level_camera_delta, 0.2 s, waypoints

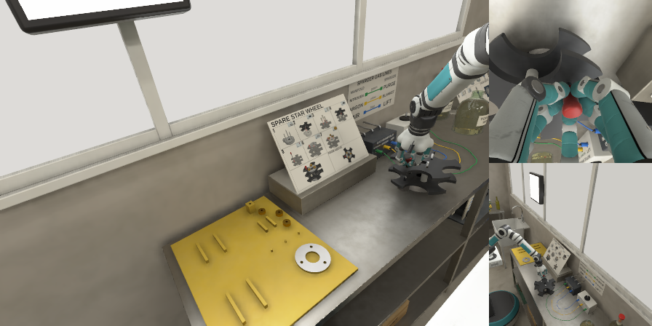R 547 535 807, 9 96 28, 9 -29 95, 13, tips 0 -15 146, 14 -6 147, 8 12 146, -9 10 146, -13 -5 147. Base. Camera 1489, -8 48 87, 99 16 0

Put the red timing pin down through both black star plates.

R500505499500500500487t498512493i482505488m492489492r510488491l512503494 B500500500
